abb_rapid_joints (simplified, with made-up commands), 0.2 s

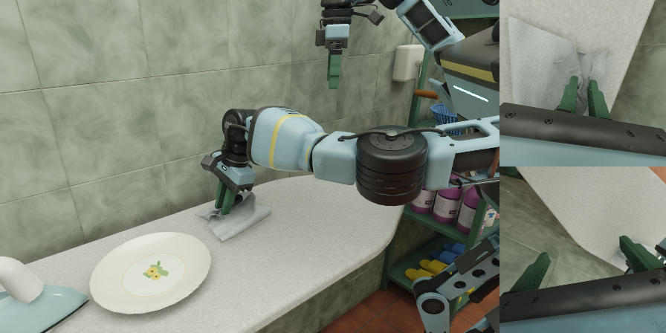R joints 165 9 -116 84 -40 84 -119, 458 -19 1172, 0 0 -100, 0 100 0, 110. L joints 105 16 -76 56 64 -82 -93, 702 156 902, 28 3 -96, 73 -66 19, 17. Torso joints 415. Camera 504 785 1287, 18 -90 -40, -98 -19 -3
T_ROB_R: MoveAbsJ [164.7,9.2,-116.1,84.4,-40.3,83.8,-119.2], v10, fine, tool0;
T_ROB_R: g_MoveTo 110.0;
T_ROB_L: MoveAbsJ [105.1,15.9,-76.2,55.6,63.9,-81.5,-92.5], v10, fine, tool0;
T_ROB_L: g_MoveTo 17.1;
Set_torso [415.1];

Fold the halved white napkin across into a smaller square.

T_ROB_L: MoveAbsJ [105.4,14.6,-76.1,53.3,64.0,-81.3,-93.4], v50, fine, tool0;
T_ROB_L: g_MoveTo 21.9;
